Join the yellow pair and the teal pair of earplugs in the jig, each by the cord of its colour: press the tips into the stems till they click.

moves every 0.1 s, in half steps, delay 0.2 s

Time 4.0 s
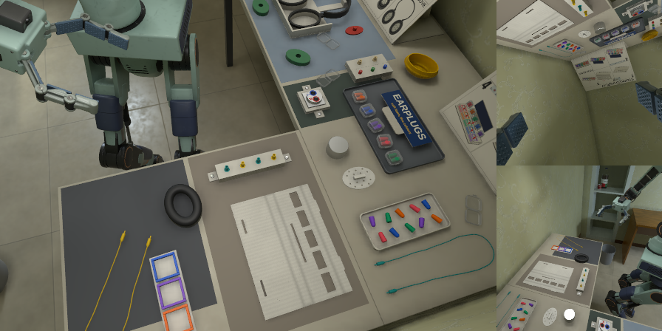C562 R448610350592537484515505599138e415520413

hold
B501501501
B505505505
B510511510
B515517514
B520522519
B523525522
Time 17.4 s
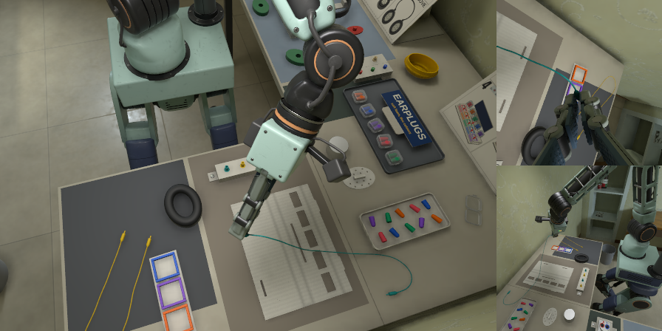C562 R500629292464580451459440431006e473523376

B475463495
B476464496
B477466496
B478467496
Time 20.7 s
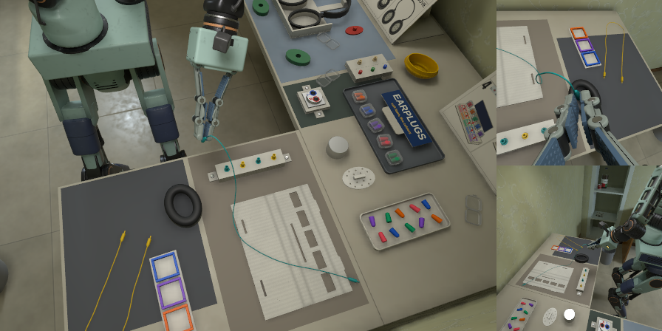C562 R486643344484570431408465486006e440527402

R518578509486524464500
R510576507491516474500
R505566503496508485500
R502548501
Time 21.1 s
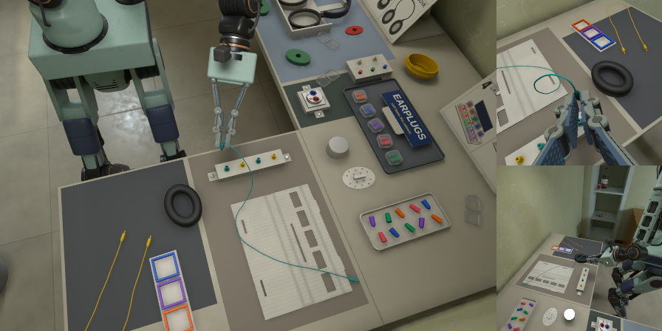C562 R493659348488563423401493510006e459538404

R500530500
R500514500
R500506500
hold
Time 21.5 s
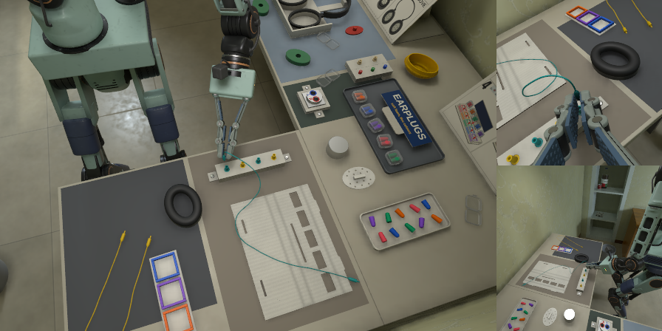C562 R493671349489561422401500514006e468546404

hold
hold
hold
R504508498
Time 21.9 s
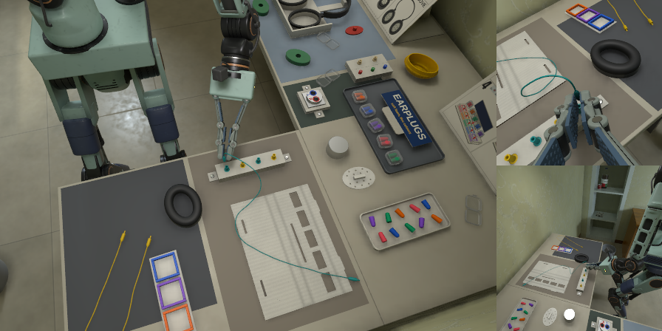C562 R493671349489562422401500513006e468546404

R508516496
R507516497
R503512499
R500510500
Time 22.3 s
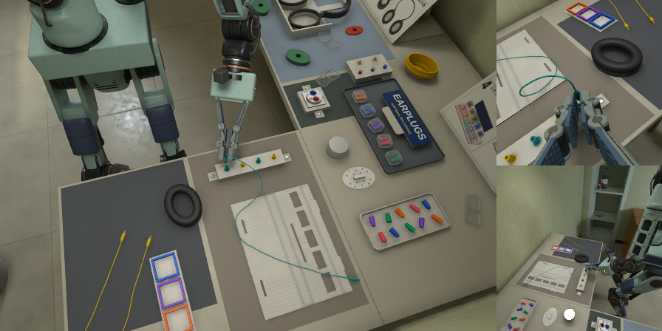C562 R494674348489562422401499513006e470548403

R500514500
R500516500
R500514500
R499514502
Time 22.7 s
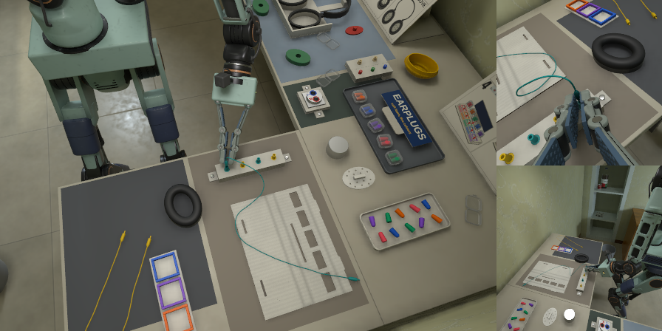C562 R494676348489562422401500513006e471550403

R499518502
R499520502
R499522502503500499500
hold
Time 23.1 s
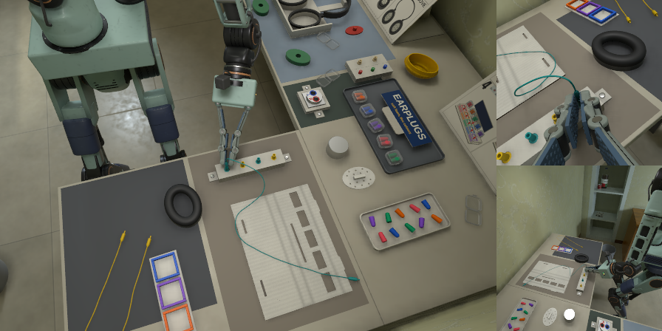C562 R494677348489561421401500513006e473552404

R499514502
R500508500
R499502502
R499500502
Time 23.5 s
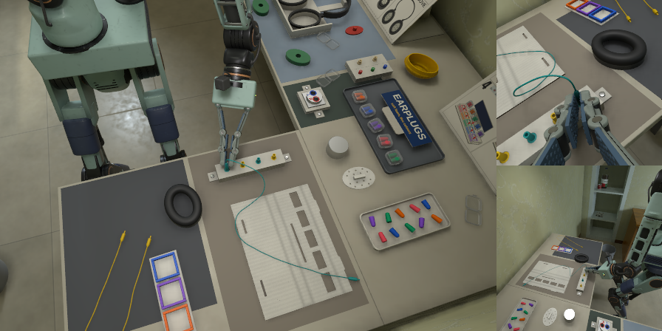C562 R494678348490560421401500513006e474553404

hold
hold
R500500500502500501524
hold
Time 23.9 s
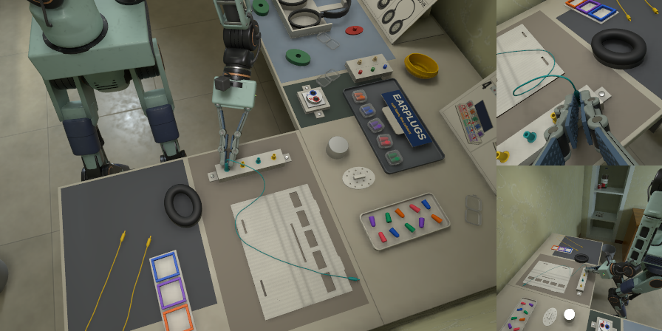C562 R494678348490561422401500513006e473552404

hold
hold
hold
hold
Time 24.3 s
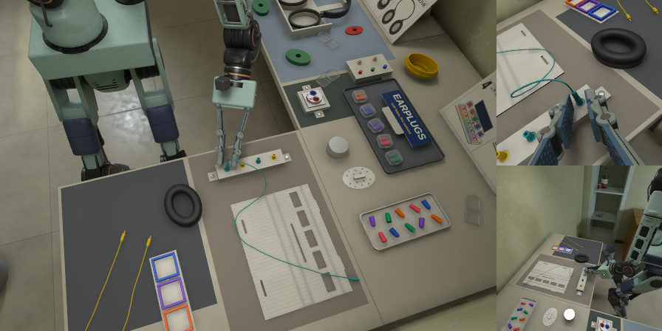C562 R494678348489562422401500513026e473552404

R500496507
R501488520
R505474532
R506458538501502498500
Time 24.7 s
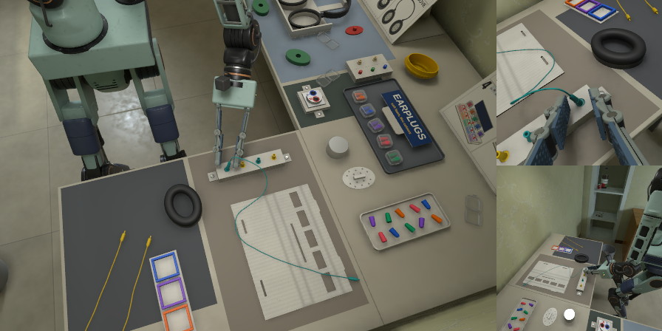C562 R494677349489562422401500513030e472551404

R508440532504506493500
R513420523508514484500
R522410500515522474500
R533410476521526466500
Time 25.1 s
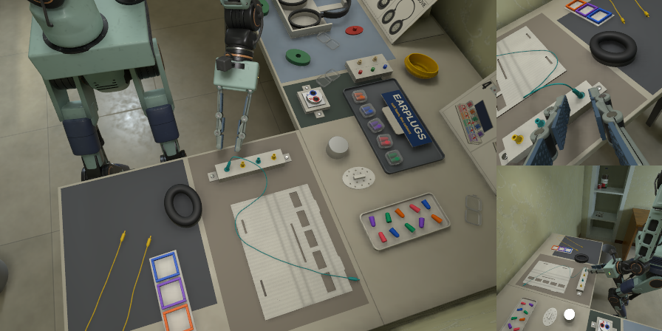C562 R496667357490564424401503516030e463541407

R548420450524530461500
R559438429525530459500
R569458414525528459500
R575474406526528457500
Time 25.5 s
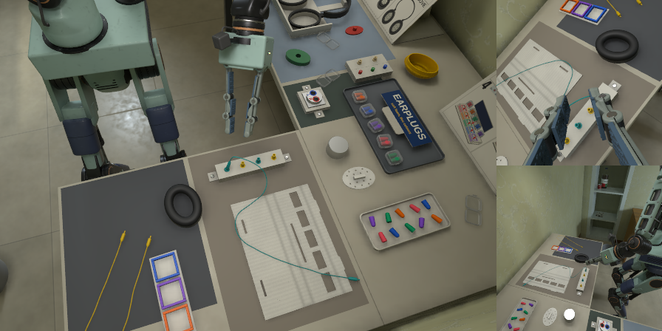C562 R504648350494577437411524538030e447531401

R577490407526526457500
R579500406524526456500
R578510405526526457500
R577520407529524457500
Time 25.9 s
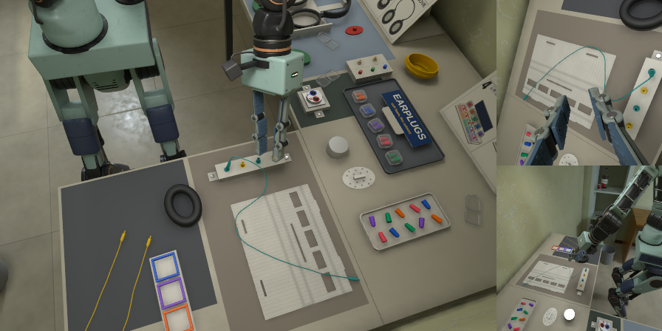C562 R518643332506587451429538559030e446532392

R573528412529524457500e502554403
R569532419528524458500e496564401
R565538421531526458500
R562542426532526459500
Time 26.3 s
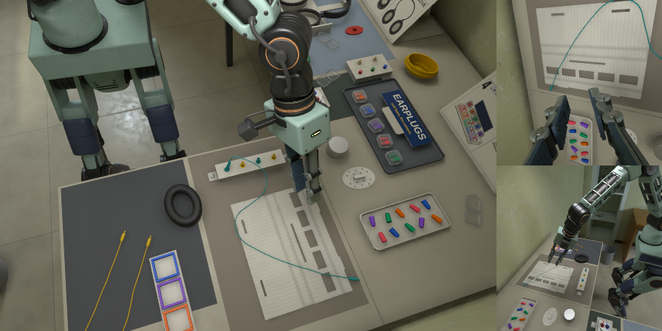C562 R535646312526591466455542579030e448542373

R557546432533526462500
R553550439533526462500
R548556443534528460500
R543560450533528462500
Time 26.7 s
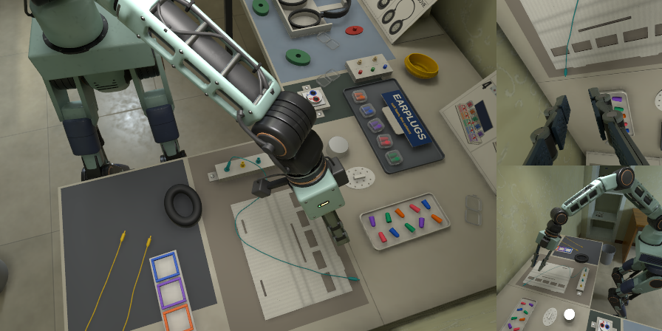C562 R548654295547586480484531594030e447559353

R538568458531526468500
R534574467524522475500
R524572478517514482500
R514558493
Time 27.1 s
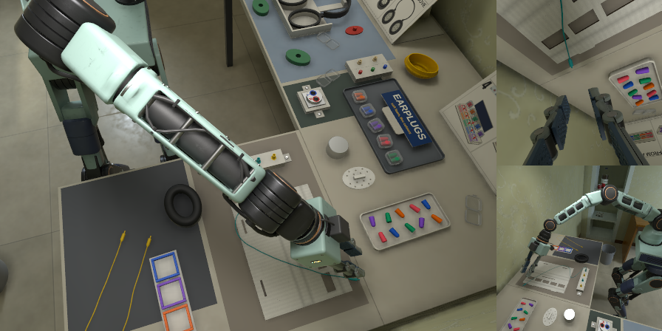C562 R557666283565575488509509599030e445581340

R506538502502502497500
R504516505
hold
hold
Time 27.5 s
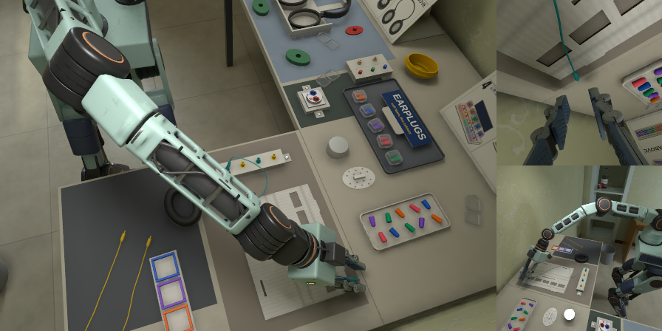C562 R560677280570570489516500599030e446595337

hold
hold
hold
R502502501
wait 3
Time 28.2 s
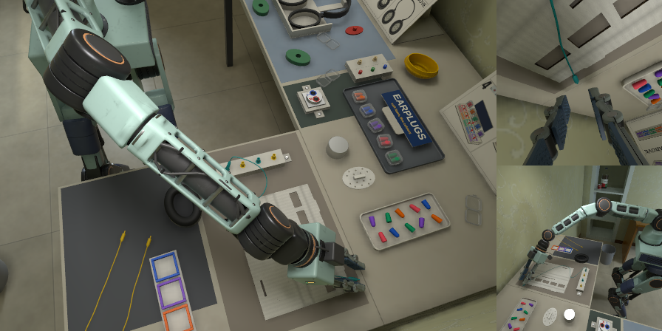C562 R560678280570570489516500599030e447595337

R500500500500500500487
R499504502
R499508502
R500510500
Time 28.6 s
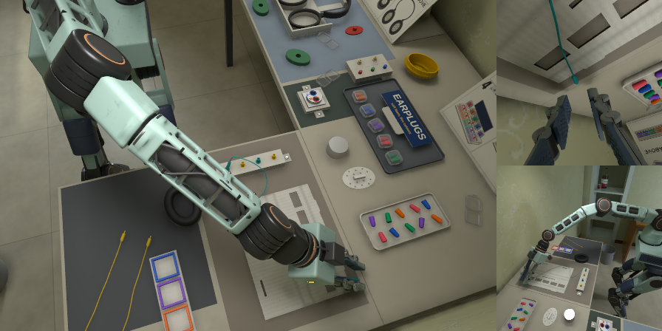C562 R560678280570570489516500599022e447595337

R500510500500498500500
R500510500
R498510499
R500510500
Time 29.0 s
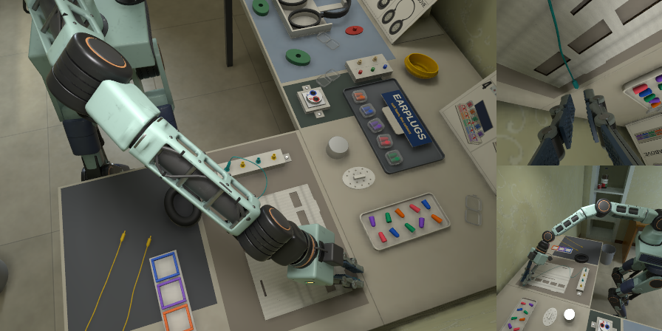C562 R560680280570570489515500599017e447597337

R500510500
R502510501
R504508501
R504510501
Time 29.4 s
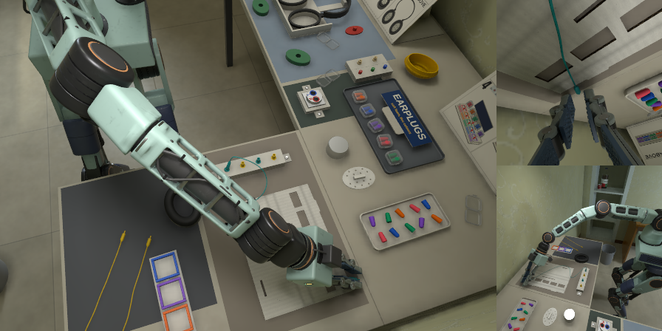C562 R560683280570570489515500599017e447599337

R503510499
R502510501
R503512502
R500500500
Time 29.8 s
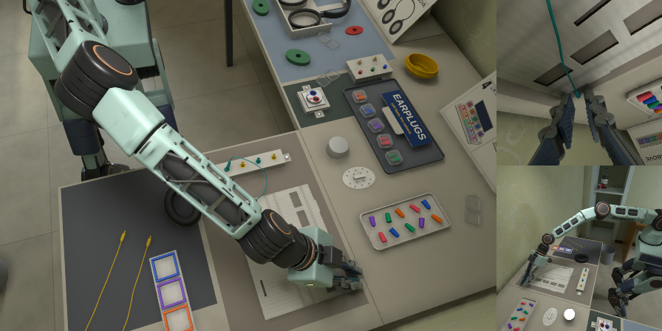C562 R561684280570570489515500599017e448600337

hold
hold
hold
hold
